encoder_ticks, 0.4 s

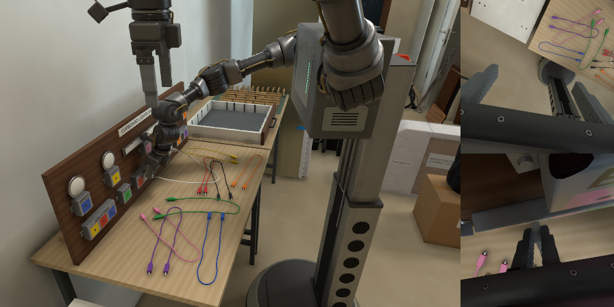R joints 72 -3 -98 46 -60 -31 149, 675 -57 914, 41 -10 -91, -24 -97 0, 12. L joints -26 147 36 91 -83 49 126, 481 399 1400, 0 0 -100, 0 -100 0, 110. Torso joints 887. Base. Camera 338 948 1572, 2 -87 -49, -100 -2 0
2866,2015,936,2576,1369,1701,3739,12,1753,3718,2457,3086,1104,2602,3477,110,887,0,0,2048

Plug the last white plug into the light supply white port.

2865,2016,937,2582,1365,1696,3745,32,1754,3717,2457,3087,1103,2602,3477,110,887,0,0,2048
